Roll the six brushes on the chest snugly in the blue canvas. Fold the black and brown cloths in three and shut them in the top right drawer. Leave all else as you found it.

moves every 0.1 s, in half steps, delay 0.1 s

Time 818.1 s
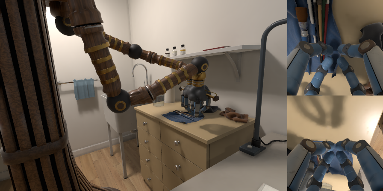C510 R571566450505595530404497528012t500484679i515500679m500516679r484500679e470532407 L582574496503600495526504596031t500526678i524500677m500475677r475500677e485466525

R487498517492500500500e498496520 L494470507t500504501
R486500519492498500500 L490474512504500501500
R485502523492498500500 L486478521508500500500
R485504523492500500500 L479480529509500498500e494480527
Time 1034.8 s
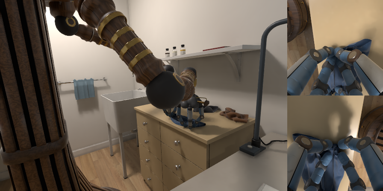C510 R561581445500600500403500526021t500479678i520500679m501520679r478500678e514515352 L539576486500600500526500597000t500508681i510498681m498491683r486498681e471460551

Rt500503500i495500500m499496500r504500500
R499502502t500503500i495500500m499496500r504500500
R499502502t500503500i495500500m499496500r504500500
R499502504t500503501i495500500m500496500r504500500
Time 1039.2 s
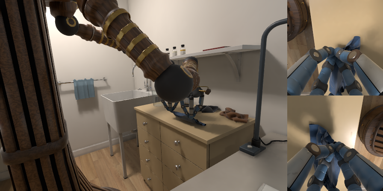C510 R564567448500600500403500526000t500492678i510500684m501511682r487498681e521510354 L542567488500600500526500597000t500508681i510498681m498491683r486498681e472454554

R505490504 L505490504
R503492505 L503492503
R501492504 L501494504
R499496502 L499496502
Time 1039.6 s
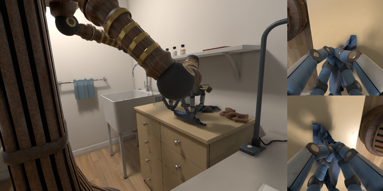C510 R566565449500600500403500526000t500492678i510500684m501511682r487498681e523509355 L543565489500600500526500597000t500508681i510498681m498491683r486498681e472453554

hold
hold
hold
hold
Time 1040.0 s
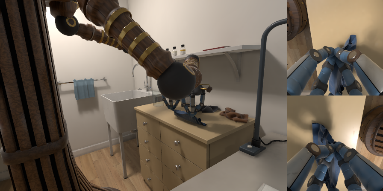C510 R566565449500600500403500526000t500492678i510500684m501511682r487498681e523509355 L544565489500600500526500597000t500508681i510498681m498491683r486498681e472453554

hold
hold
hold
hold
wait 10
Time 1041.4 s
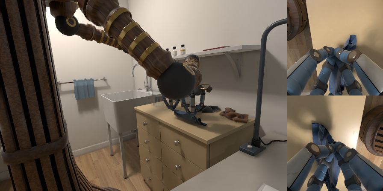C510 R566565449500600500403500526000t500492678i510500684m501511682r487498681e523509355 L544565489500600500526500597000t500508681i510498681m498491683r486498681e472453554

hold
hold
hold
hold
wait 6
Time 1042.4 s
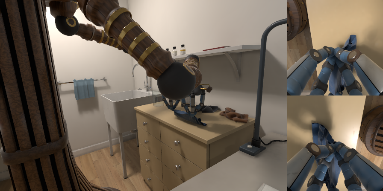C510 R566565449500600500403500526000t500492678i510500684m501511682r487498681e523509355 L544565489500600500526500597000t500508681i510498681m498491683r486498681e472453554

hold
hold
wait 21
L498498501
R499496502 L498496501
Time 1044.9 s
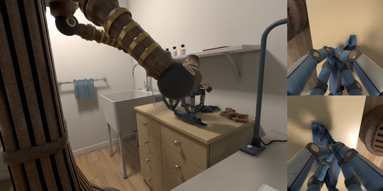C510 R566565449500600500403500526000t500492678i510500684m501511682r487498681e523509355 L544565489500600500526500597000t500508681i510498681m498491683r486498681e472453554

R499494502 L499494502
R501492502 L501494502
R501492502 L501492502
R501490502 L501492502
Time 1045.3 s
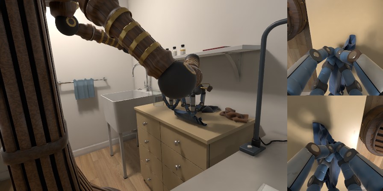C510 R567564449500600500403500526000t500493678i510500684m501511682r487498681e523509355 L544564490500600500526500597000t500508681i510498681m498491683r486498681e472453554

R501490502 L503490505
R503490503 L503490505
R503490503 L501490502
R503490503 L501492502
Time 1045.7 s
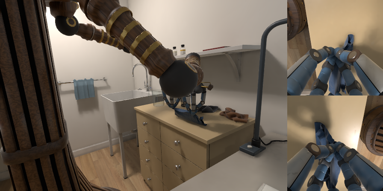C510 R568562450500600500403500526000t500493678i510500684m501511682r487498681e525508356 L545562490500600500526500597000t500508681i510498681m498491683r486498681e472452554

R501492502 L501492502
R499494502 L501492502
R499494502
L499496502
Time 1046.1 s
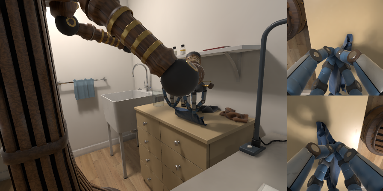C510 R569561451500600500403500526000t500493678i510500684m501511682r487498681e526507357 L546561491500600500526500597000t500508681i510498681m498491683r486498681e472451554

hold
hold
hold
hold
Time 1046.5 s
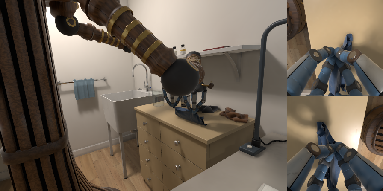C510 R569561451500600500403500526000t500493678i510500684m501511682r487498681e526507357 L546561491500600500526500597000t500508681i510498681m498491683r486498681e472451554

hold
hold
hold
hold
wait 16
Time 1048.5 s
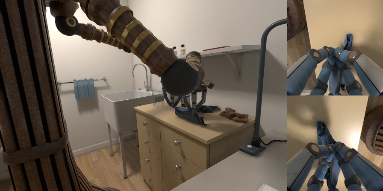C510 R569561451500600500403500526000t500493678i511500684m501511682r487498681e526507357 L546561491500600500526500597000t500508681i510498681m498491683r486498681e472451554

hold
hold
hold
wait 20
R498496499 L496496501
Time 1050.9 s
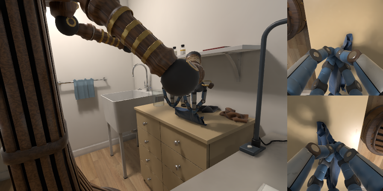C510 R569561451500600500403500526000t500493678i511500684m501511682r487498681e526507357 L546561491500600500526500597000t500508681i510498681m498491683r486498681e472451554

R496494499 L496494501
R496492501 L498494499
R496492501 L498494499
R496492499 L496492499
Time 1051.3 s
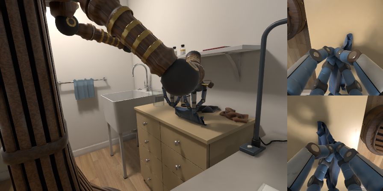C510 R568560450500600500403500526000t500493678i511500684m501510682r487498681e526507357 L546560491500600500526500597000t500508681i511498681m498491683r486498681e472451554

R496494499 L496492501
R498494501 L496494501
R498494501 L496494501
R496494499
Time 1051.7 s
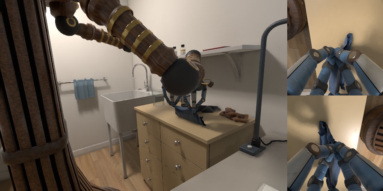C510 R568559450500600500403500526000t500493678i511500684m501510682r487498681e526507356 L546559491500600500526500597000t500508681i511498681m498491683r486498681e472450555

hold
L498498499
R498498501
hold
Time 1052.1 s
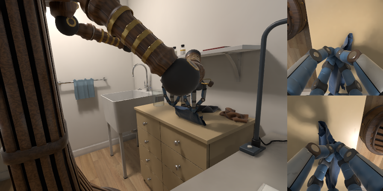C510 R568559450500600500403500526000t500493678i511500684m501510682r487498681e526507356 L546559491500600500526500597000t500508681i511498681m498491683r486498681e472450554

hold
hold
hold
R496500499 L494500498
R492500498 L492502498
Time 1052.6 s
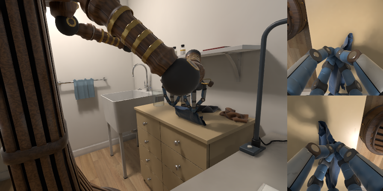C510 R568559450500600500403500526000t500493678i511500684m501510682r487498681e526507356 L546559491500600500526500597000t500508681i511498681m498491683r486498681e472450554

R488502497 L490502497
R489504495 L487502496
R487506494 L485506494e501502498
R485508494 L485508494e503502497
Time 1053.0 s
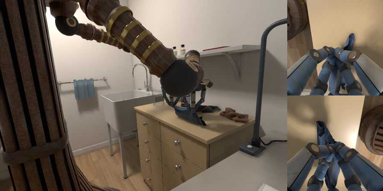C510 R567560449500600500403500526000t500493678i511500684m501510682r487498681e524508355 L544560490500600500526500597000t500508681i510498681m498491683r486498681e472450555

R483508493 L483508493
R483508493 L483510493
R483510493 L483510493
R483512493 L483510493
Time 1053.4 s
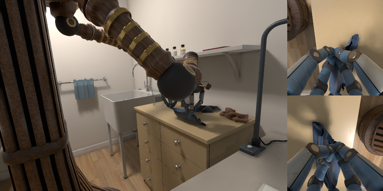C510 R563563447500600500403500526000t500493678i511500684m501510682r487498681e521510353 L541562488500600500526500597000t500508681i511498681m498491683r486498681e471452555

R485512494 L483512493
R485512494 L485512494
R483512493 L485512494
R486512492 L485514494
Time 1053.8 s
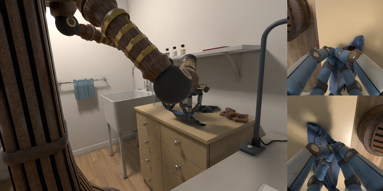C510 R561566446500600500403500526000t500493678i511500684m501510682r487498681e518512352 L538565486500600500526500597000t500508681i511498681m498491683r486498681e471454555

R485514494 L485514494
R485514494 L485514494
R487514494 L487516494
R489514495 L488516497
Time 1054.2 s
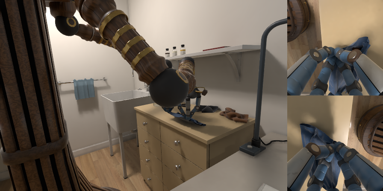C510 R558569444500600500403500526000t500493678i511500684m501510682r487498681e515514350 L535569484500600500526500597000t500508681i511498681m498491683r486498681e470456554

R488514497 L488514497e502506494
R491514495 L490512497
R493512496 L493512496
R492510498 L493512496
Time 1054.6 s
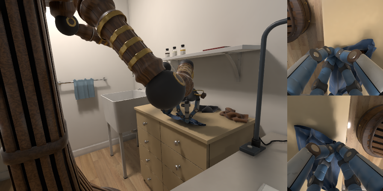C510 R556572443500600500403500526000t500493678i511500684m501510682r487498681e513515349 L534572484500600500526500597000t500508681i511498681m498491683r486498681e470457554

R492508500 L492508498
R494506498 L494504500
L496502501
hold
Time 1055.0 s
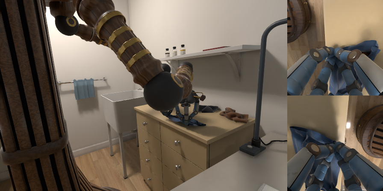C510 R556574443500600500403500526000t500493678i511500684m501510682r487498681e512515349 L533574483500600500526500597000t500508681i511498681m498491683r486498681e470458554

hold
hold
R498502501 L498502499
R496506501 L496506499
R494508498 L494510498
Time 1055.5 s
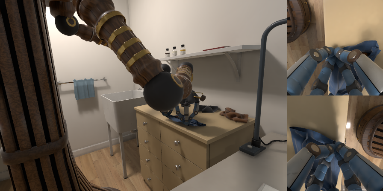C510 R556575443500600500403500526000t500493678i511500684m501510682r487498681e512515349 L533575483500600500526500597000t500508681i511498681m498491683r486498681e470459553

R494510498 L494510498
R496512499 L496512499
R496512499e494508507 L496512501
R496510499 L494510500
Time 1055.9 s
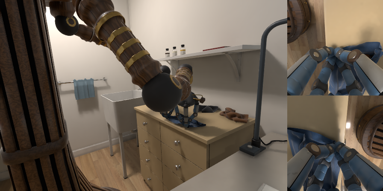C510 R555578443500600500403500526000t500493678i511500684m501510682r487498681e510517349 L533578483500600500526500597000t500508681i511498681m498491683r486498681e470461553

R496508499 L494508498
hold
R496500501
hold
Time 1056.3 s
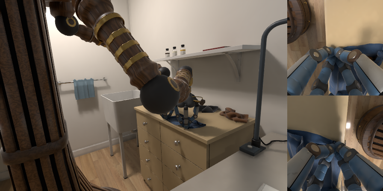C510 R555579443500600500403500526000t500493678i511500684m501510682r487498681e510517349 L532579483500600500526500597000t500508681i511498681m498491683r486498681e470462552

hold
Lt500487493
Rt500501498i487500492m499489492r510502493 L498498501t500494495i490502493m502511493r511502493
Rt500492501i504500498m499502496r499502497 Lt500506498i502502496m502494498r500502496
Rt500485502i511500496m499515500r492502498 Lt500511499i511502498m502487497r492502498
Rt500486502i515500498m500513498r491502499 Lt500517501i511501499m501483500r491501499
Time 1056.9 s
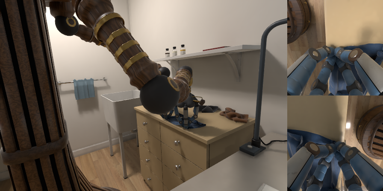C510 R555579443500600500403500526008t500486678i514500682m500513679r484499679e510517349 L532579483500600500526500597007t500514679i514500678m500487680r485500678e470462552

Ri509500497m500511499r492502500 Lt500510500m500490499
Rm500504499r496501501 Lt500504499r496500501
Rm500501500
hold
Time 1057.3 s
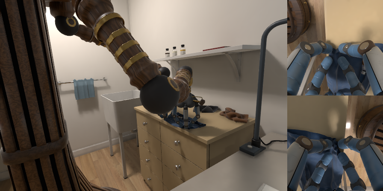C510 R555579443500600500403500526026t500478679i522500679m500523679r477500679e510517349 L532579483500600500526500597026t500523679i523500679m500478679r477500679e470462552

R498496499 Lt500499500
hold
hold
R498496501 L498496499
R498490501 L498490499
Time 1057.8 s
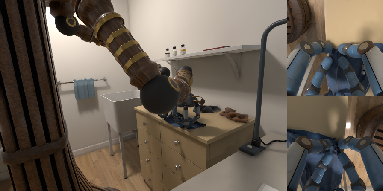C510 R555579443500600500403500526026t500478679i522500679m500523679r477500679e510517349 L532578483500600500526500597025t500522679i523500679m500478679r477500679e470462552

R498484501 L498482501
R498476499 L498476501e503486503
R498470501 L499472502e505480504
R501468502 L501468502
